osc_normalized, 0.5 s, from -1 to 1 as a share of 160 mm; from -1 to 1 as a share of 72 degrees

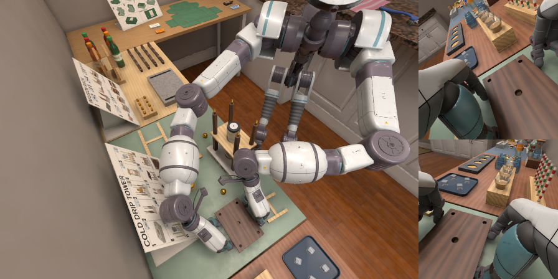R 907 -154 24, -31 26 -92, 62 78 1, 38, tips 21 18 153, 22 98 154, 9 55 93. L 795 -66 23, 2 0 -100, -63 -78 -2, 38, tips 21 -18 153, 21 -98 154, 8 -54 93. Base. Camera 1050 -130 861, -53 -22 -82, -33 94 -4

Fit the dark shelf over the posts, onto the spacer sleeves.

[-0.016, 0.012, -0.003, 0.000, 0.000, 0.000, 0.36, 0.000, 0.000, 0.000, 0.000, 0.000, 0.000, 0.000, 0.000, 0.000, 0.020, -0.013, 0.001, 0.000, 0.000, 0.000, 0.36, 0.005, 0.006, 0.005, 0.000, 0.000, 0.000, 0.000, 0.000, 0.000, 0.000, 0.000, 0.000]
